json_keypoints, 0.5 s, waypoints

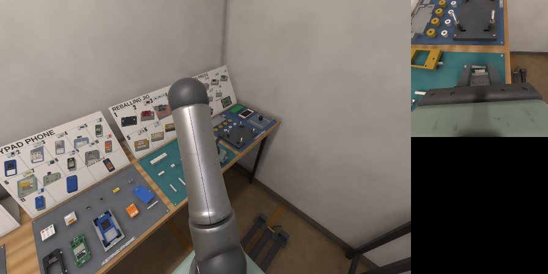R 392 -419 29, 13 -74 -66, -99 -15 -3, 34. Base. Camera -7 92 706, 54 -51 -67, -69 -72 0
{"arm": {"points": [376.1, -330.6, 108.6, 418.8, -414.8, 29.7, 365.3, -423.0, 28.0]}, "base": [0.0, 0.0, 0.000]}

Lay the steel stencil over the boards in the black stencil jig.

{"arm": {"points": [375.9, -330.6, 99.1, 418.7, -414.9, 20.3, 365.1, -423.1, 18.6]}}
